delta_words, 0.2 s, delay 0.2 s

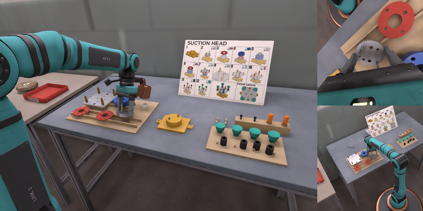R -188 454 732, -15 92 -36, -67 17 72, 79. Camera 1315, -4 51 86, 100 8 0

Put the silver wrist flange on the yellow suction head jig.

R right 28 up 46 near 8 tipaway 3 tipright 1 close 10
